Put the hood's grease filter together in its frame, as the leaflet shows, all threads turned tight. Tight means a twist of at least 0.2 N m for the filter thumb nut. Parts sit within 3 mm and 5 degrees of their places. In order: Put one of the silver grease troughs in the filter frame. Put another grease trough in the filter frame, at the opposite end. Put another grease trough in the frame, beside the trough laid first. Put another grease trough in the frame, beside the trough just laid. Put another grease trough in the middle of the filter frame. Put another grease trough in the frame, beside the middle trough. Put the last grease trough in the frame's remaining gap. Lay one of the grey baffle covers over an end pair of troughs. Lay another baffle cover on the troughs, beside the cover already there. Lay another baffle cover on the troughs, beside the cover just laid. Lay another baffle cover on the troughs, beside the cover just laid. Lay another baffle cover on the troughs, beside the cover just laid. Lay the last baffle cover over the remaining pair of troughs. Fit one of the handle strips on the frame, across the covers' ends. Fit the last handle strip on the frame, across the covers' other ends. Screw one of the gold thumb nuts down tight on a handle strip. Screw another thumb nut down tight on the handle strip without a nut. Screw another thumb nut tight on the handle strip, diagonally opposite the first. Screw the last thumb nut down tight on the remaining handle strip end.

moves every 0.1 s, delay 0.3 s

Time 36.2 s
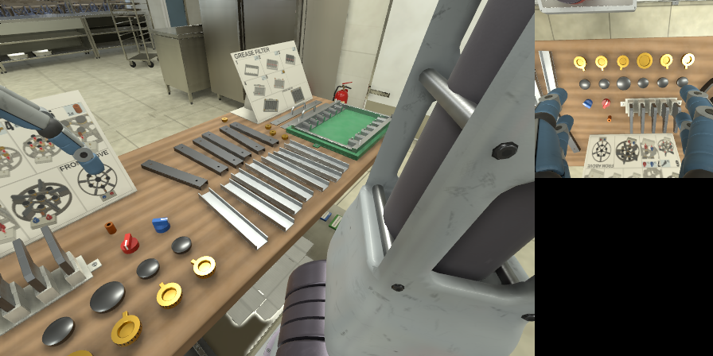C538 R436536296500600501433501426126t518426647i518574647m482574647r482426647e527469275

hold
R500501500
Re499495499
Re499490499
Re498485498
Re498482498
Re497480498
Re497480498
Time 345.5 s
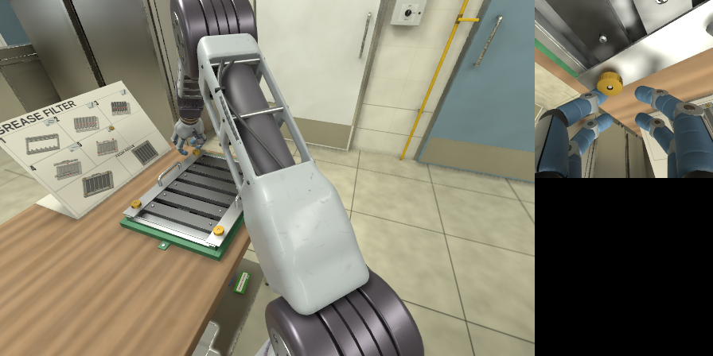C538 R426616450473590534423500437031t518474647i518521647m482522647r482478647e479514355

R514500489t501507498
R511500483t501508498
R512500488t501509497
R518501504t500510497
R516500515t500508497
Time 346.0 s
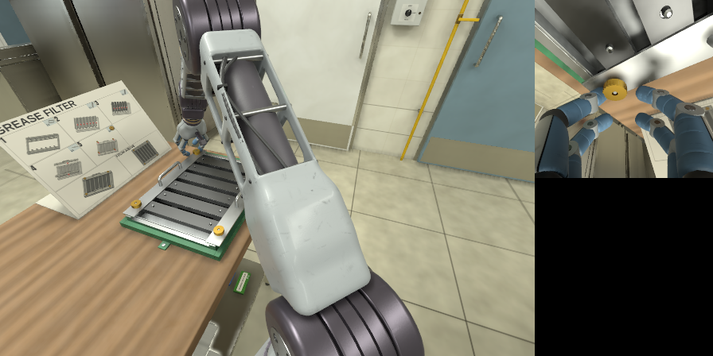C538 R429616448472590534423500437032t518474648i518522647m482522647r482478647e481512353

R501501515t500499500
R489499513t500496502
R489500517t500495502i500496499
R489500511i500494499
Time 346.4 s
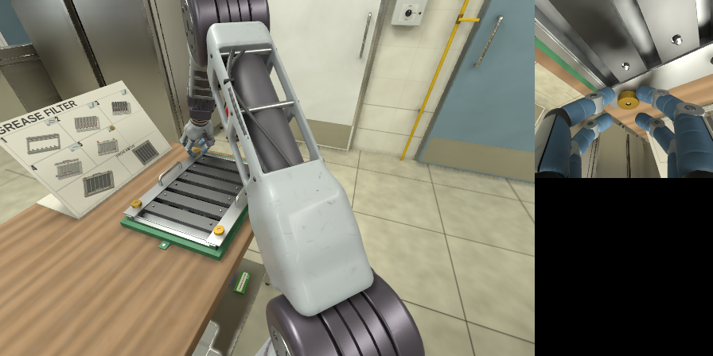C538 R435616448472590534422500437024t519483645i518523647m482522647r482478647e484510354

R482500495i500493498
R484500484i500494499
R498499485i500499500
R510500487
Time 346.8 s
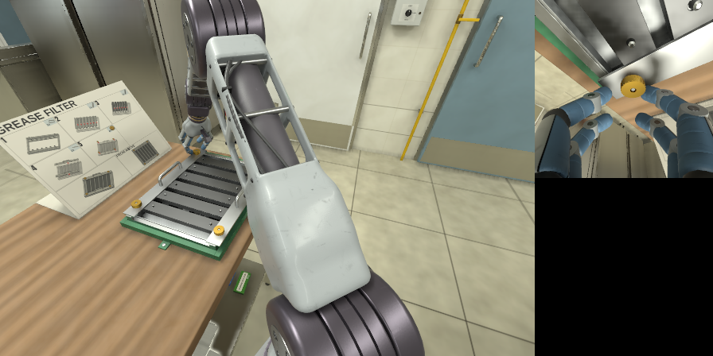C538 R431616453473590534422500437030t519479647i518525647m482522647r482478647e482515356

R511501483i500502501
R512501489t501506498i500501500
R518500505t500507498i500501500
R516500515t500506499
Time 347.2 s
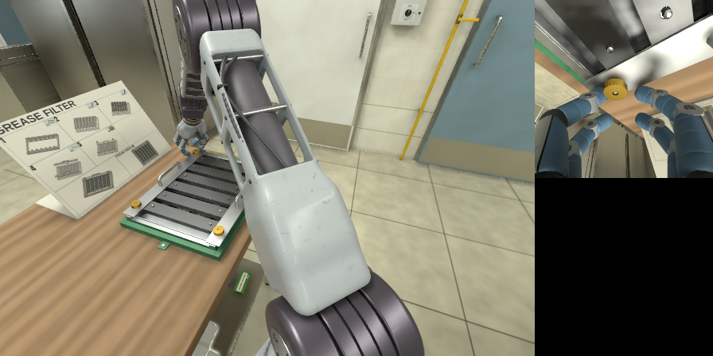C538 R429616448472590534423500437031t518473648i518521646m482522647r482478647e481512353

R502501515t500501500
R489500513t500499501
R489500517
R489500511t500498500i500494499
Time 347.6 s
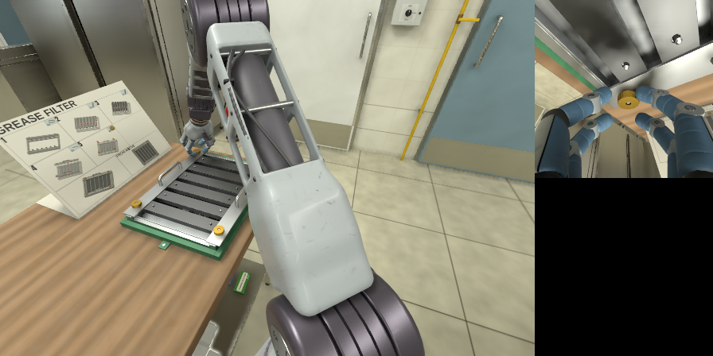C538 R435616448472590534422500437027t519480646i518523647m482522647r482478647e484510354

R482500496i500493499
R484500485i500493499
R498500485i500498500
R510500487i500501500
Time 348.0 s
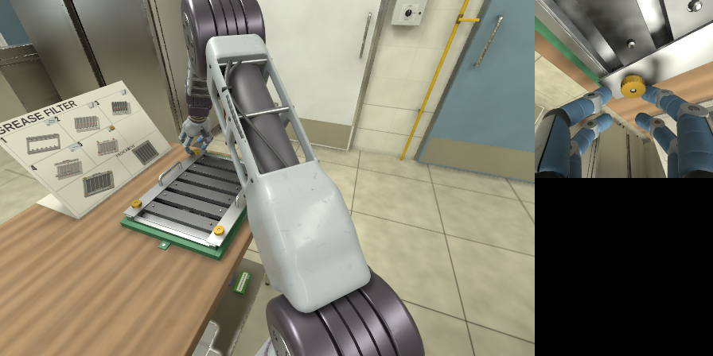C538 R431616453473590533422500437031t519479647i518526647m482522647r482478647e482515356

R510500483t500504499
R508500487t500506499
R510500498t500507499
R507500508t500507499
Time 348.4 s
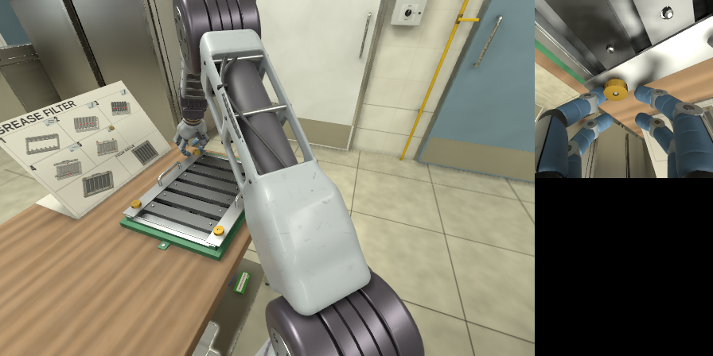C538 R429616448473590534422500437031t518474647i518520647m482522647r482478647e481512353

R499500513
R494501510t500499500
R496500506
Rt500498500
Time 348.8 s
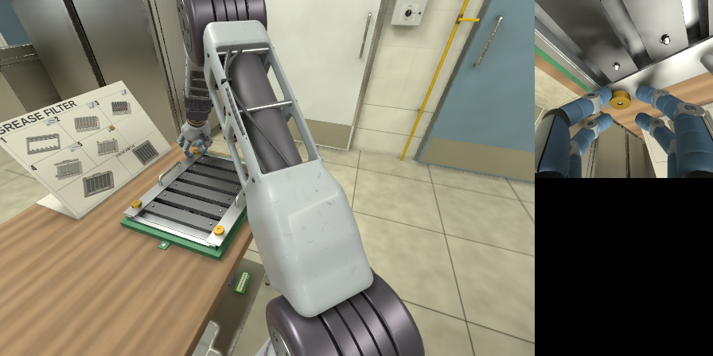C538 R433616446472590534422500437026t518479647i518522647m482522647r482478647e483510353

hold
hold
Rt500504500i500496500m500496500r500504500
R500499501500501500500t500505500i500495500m500494500r500506500
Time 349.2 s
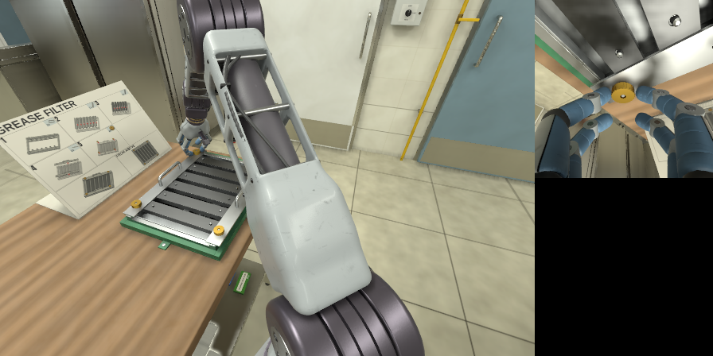C538 R431616449473590534422500437028t518478647i518522647m482522647r482478647e482512354

Rt500505500i500495500
R500500500500501500500t500501500i500499500m500498500
R500500500500501500500t500514495i500479492m500482492r500519492
Rt500526486i500462478m500465479r500535479
R500500500500501500500t500535478i500452466m500457468r500542468
